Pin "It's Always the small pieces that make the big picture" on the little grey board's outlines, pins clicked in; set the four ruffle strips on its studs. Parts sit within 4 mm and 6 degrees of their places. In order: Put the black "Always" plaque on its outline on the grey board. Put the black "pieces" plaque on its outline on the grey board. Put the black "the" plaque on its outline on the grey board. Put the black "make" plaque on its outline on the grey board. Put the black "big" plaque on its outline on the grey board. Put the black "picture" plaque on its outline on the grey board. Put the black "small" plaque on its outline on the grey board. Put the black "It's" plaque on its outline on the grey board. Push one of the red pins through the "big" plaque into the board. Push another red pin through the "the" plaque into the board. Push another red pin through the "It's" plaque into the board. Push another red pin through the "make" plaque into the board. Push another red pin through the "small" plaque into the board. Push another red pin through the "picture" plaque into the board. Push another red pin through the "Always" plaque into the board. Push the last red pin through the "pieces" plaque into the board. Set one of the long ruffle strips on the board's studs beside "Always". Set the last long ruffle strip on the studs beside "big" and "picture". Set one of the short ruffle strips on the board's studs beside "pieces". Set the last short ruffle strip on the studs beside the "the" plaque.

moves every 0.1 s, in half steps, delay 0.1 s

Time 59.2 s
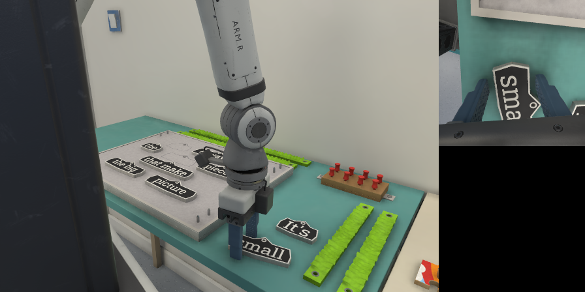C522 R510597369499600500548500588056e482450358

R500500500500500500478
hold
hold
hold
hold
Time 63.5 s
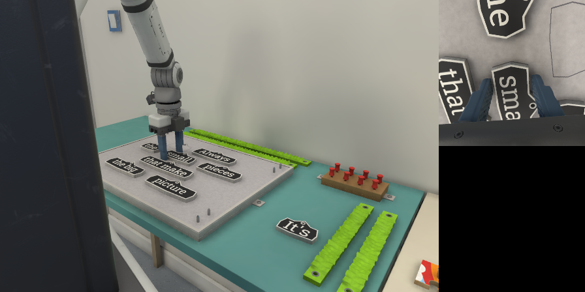C522 R464593462500600500567500575050e449462405

R500498500
R502480497
R508462491
R526456466
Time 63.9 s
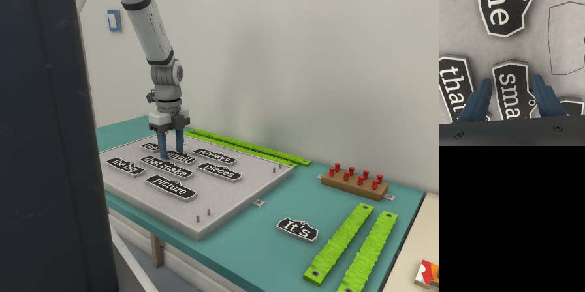C522 R465590462500600500567500575049e449462404

R549460443
R566472425
R571486416500502500507
R572496414
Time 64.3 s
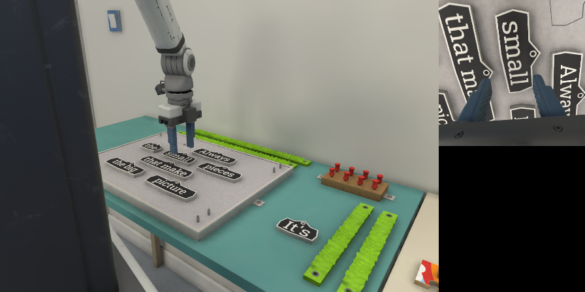C522 R475583449499600500567500575049e452454394

R574498415
R575500414498500499500
R575500414
R573500413498502499500
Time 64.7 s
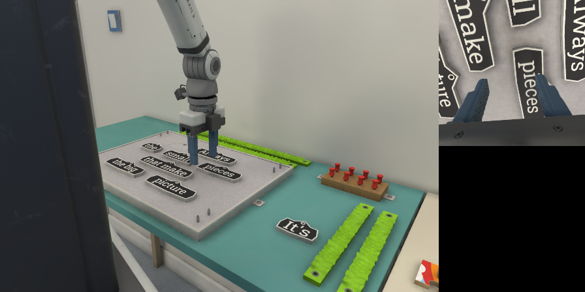C522 R491583431499600500567500574056e459451385

R572500414
R574500415
R574500415
R573500413
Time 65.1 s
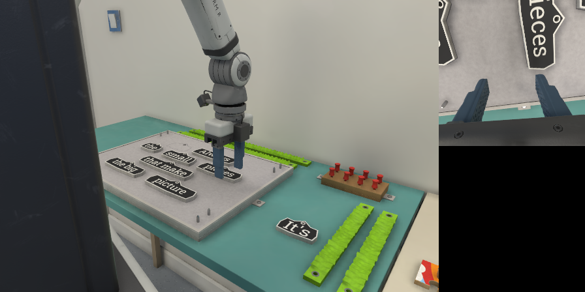C522 R506583413499600500568500573056e467449375

R573502413498502499500
R574506415
R573512417
R563522425
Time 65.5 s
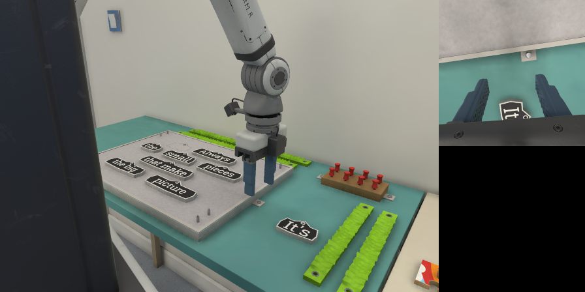C522 R521584395499600500568500573056e475449367

R550532441
R531534465
R516528484
R505516496
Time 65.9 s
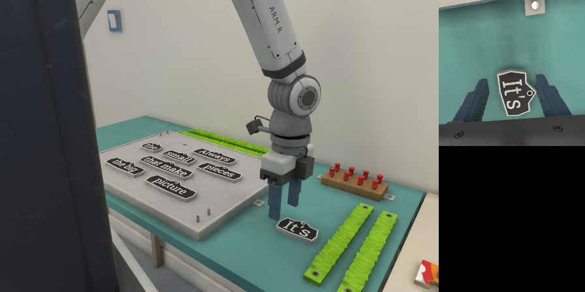C522 R531590385499600500568501573056e484453363

hold
hold
hold
R500512500
R500524500
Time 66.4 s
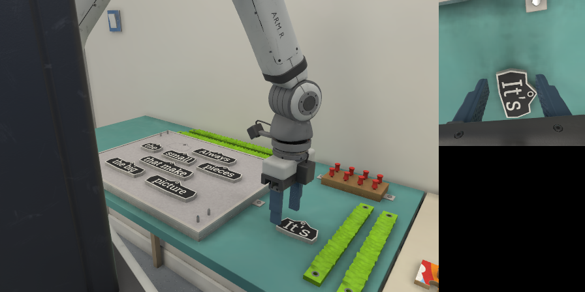C522 R531591384499600500568500573056e486454363

R500526500
R498520499
R498514499
R500510500
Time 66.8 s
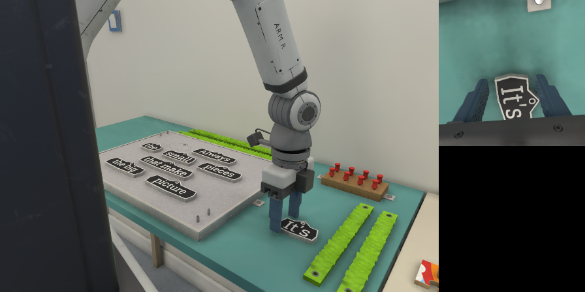C522 R531596384499600500568501573056e489457364

hold
R500502500
R500500500500500500478
hold
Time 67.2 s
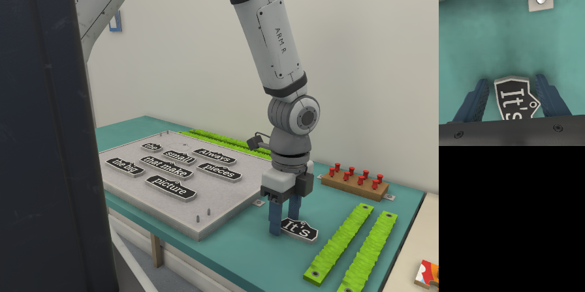C522 R531598384499600500568500573056e489458365

hold
hold
hold
hold
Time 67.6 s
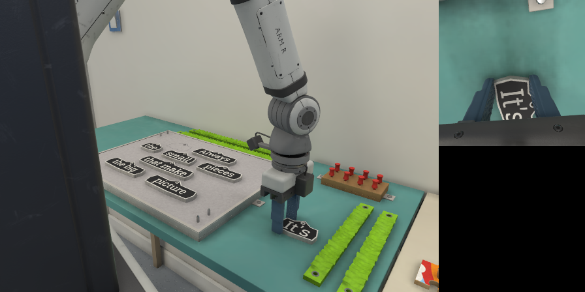C522 R531598384499600500568501573041e489458365

R499496502
R499480502
R494462506
R479446529
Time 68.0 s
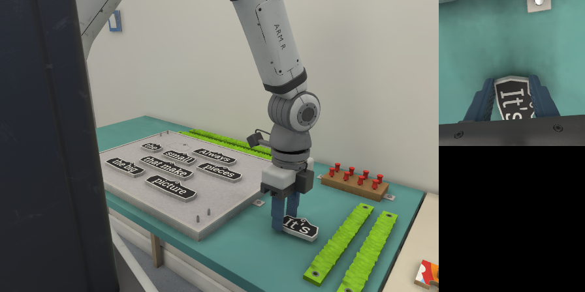C522 R531595384499600500569501573040e488457364

R462442554
R449454577
R442470586
R439484592
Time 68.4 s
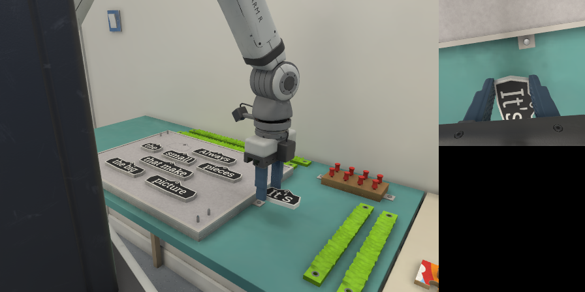C522 R522585397500600499569500573040e478451366

R438490593
R439496594
R438498593
R439500592
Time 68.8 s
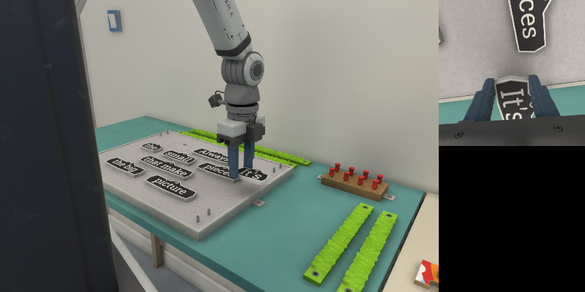C522 R509583416500600499569501573040e470450375

R439500592
R438500593
R438500593
R438500593
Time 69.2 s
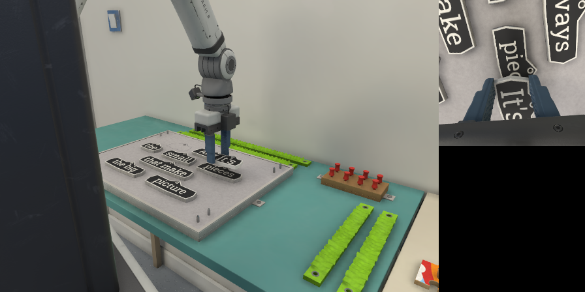C522 R496583436500600499569501573040e464452385

R439500592
R439500592
R439500592
R439500592
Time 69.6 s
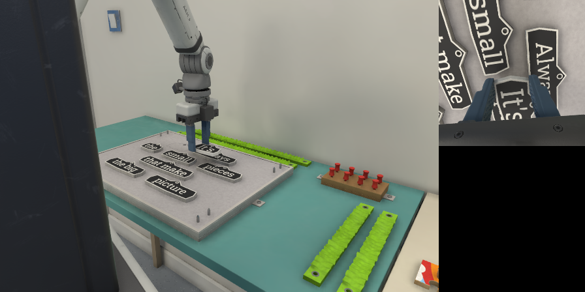C522 R483583455500600499568501573040e458457395

R437500591
R437502591
R440506590
R447516580
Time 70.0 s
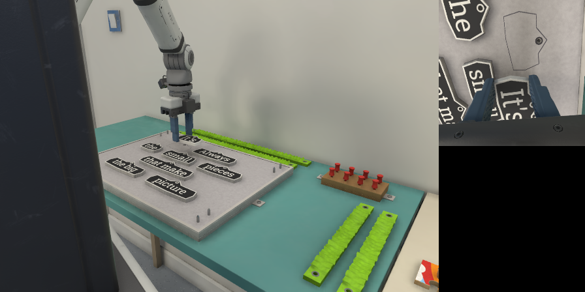C522 R470583474500600499568501573040e451463405

R455524567
R472528541
R486526520502502501500
R497516505
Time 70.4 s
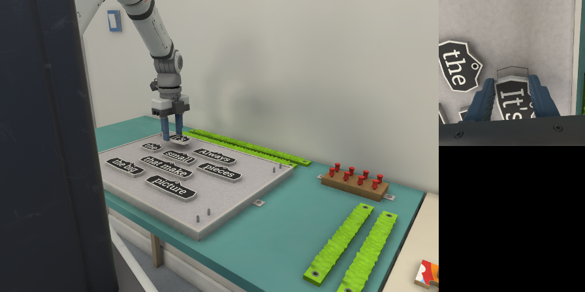C522 R462588486500600499569501573040e447472414

hold
hold
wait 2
R500506500
R500512500
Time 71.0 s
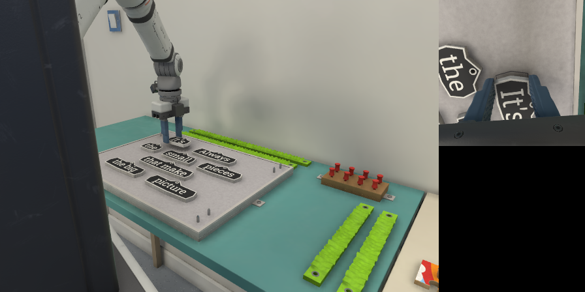C522 R462590487500600500569501572040e447473415

R500514500
R500512500
R500510500
R502506501500500500510
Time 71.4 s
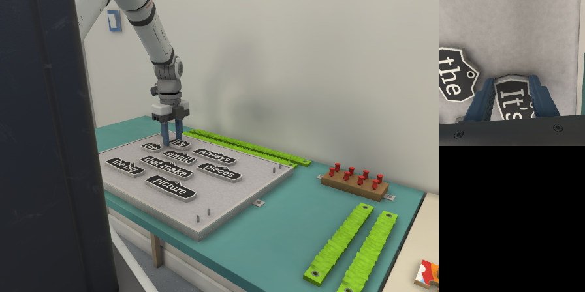C522 R462592487499600500569501572040e447475416

R502502501500500500509
hold
hold
R500496500
R502478497
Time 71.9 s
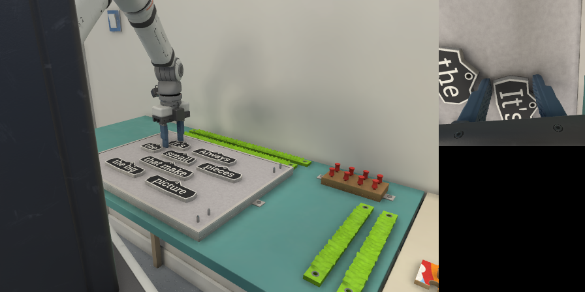C522 R462593487500600500569501572049e447475417

R511460493500502500500
R540454479500510500500
R569458463500520500500
R587472453500530500500
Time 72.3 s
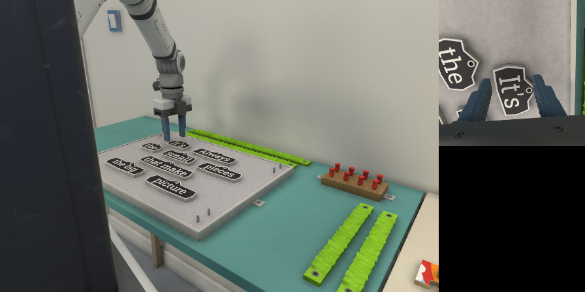C522 R465587485500600500571500570049e449471413

R589484452500536500477
R591494453500540500500
R592498451500540500500
R593500450498540499500
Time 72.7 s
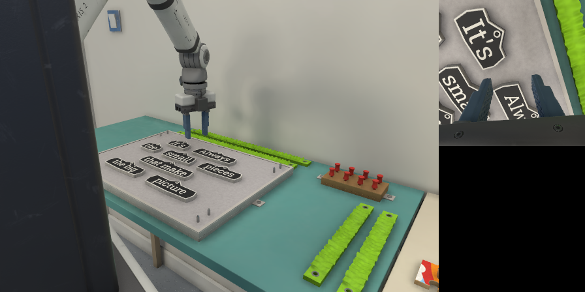C522 R484582475499600500586501550042e458467406

R592500451498538499500
R591500453500538500500
R590500450500540500500
R590500450500540500500
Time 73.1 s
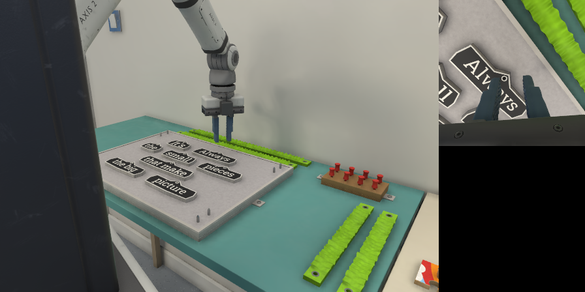C522 R503582465499600500597501524026e467466401

R592500451498538499500
R591500453498538499500
R591500453500540500500
R589498452501540498500
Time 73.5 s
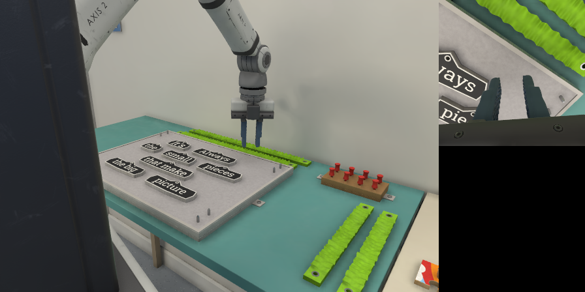C522 R523583455499600500600501495026e477468396

R590498450500538500500
R592500451498538499500
R592500451498540499500
R590500450501540498500
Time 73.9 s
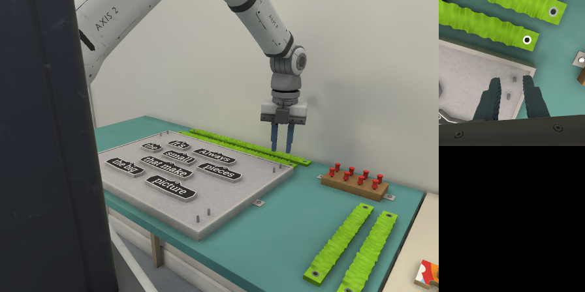C522 R542582445499600500594501467026e487471391

R589500452501538498500
R586502454500532500500
R576504460500526500500
R554508471498518499500
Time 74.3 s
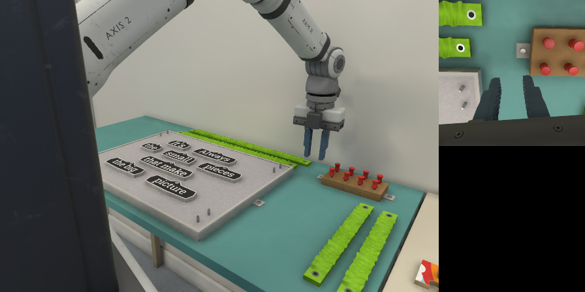C522 R561583435499600500582501443026e497477386

R533510482
R516508493500502500500
R505502499
hold
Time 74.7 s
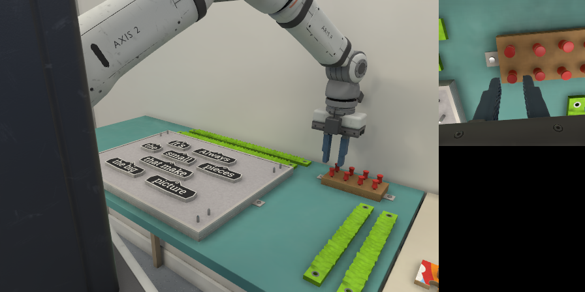C522 R569584430499600500577501436026e502481385

hold
R497514501
R498526499
R498532499
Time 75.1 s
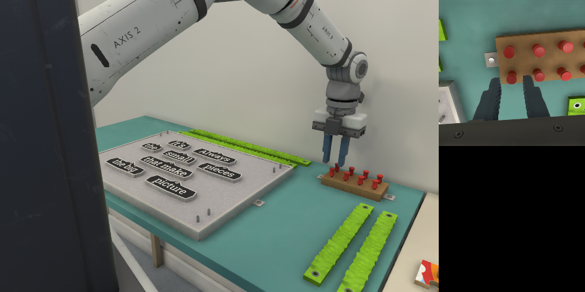C522 R569585430499600500577501436026e502482385

R500526500
R499516502
R499510502
R500506500
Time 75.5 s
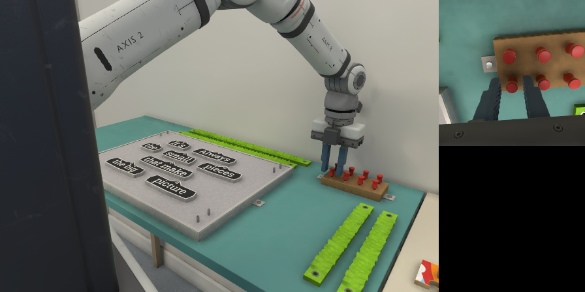C522 R569591430499600500577501436026e503484386

hold
hold
R500500500500500500474
hold
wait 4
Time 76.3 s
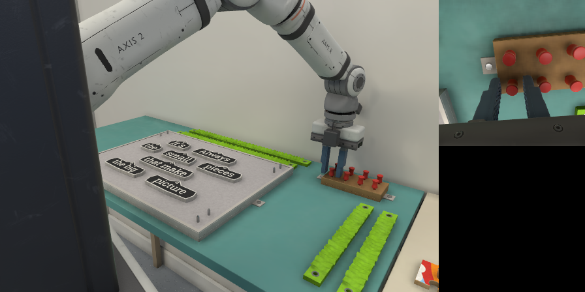C522 R569592430499600500577501436026e503485386

hold
hold
hold
hold
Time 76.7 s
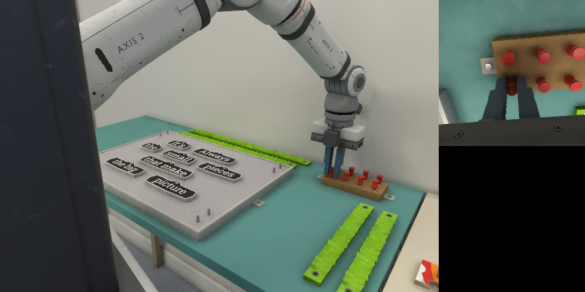C522 R569592430499600500577501436012e503485386

R497496501
R497480501
R495460501
R475444504
R453442506
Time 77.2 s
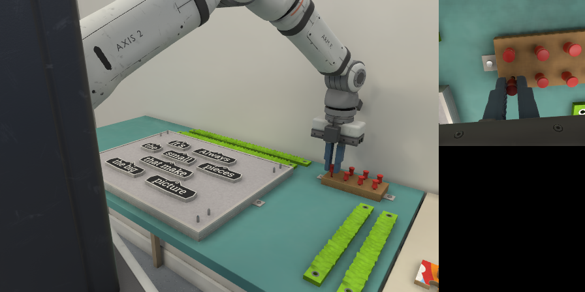C522 R569588430499600500577501436012e502483385

R425456510
R405472513
R394486513
R391494514500500500500
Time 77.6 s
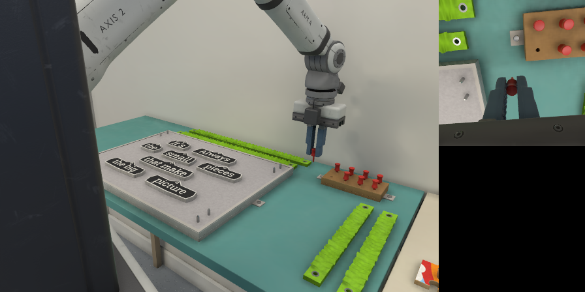C522 R554579432500600500577500436012e492470384

R393500515
R393500515
R393500515
R393498515
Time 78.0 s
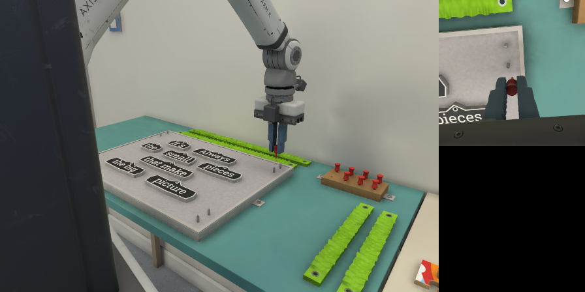C522 R531578435500600500577500436012e479460384

R393500515
R391500514
R391500514
R393500515
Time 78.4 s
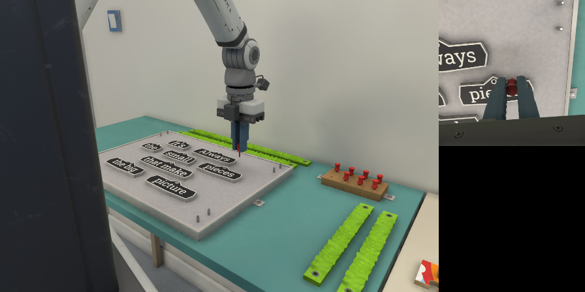C522 R509578438500600500577500436012e468454385

R393500515
R391500514
R391498514
R391500514
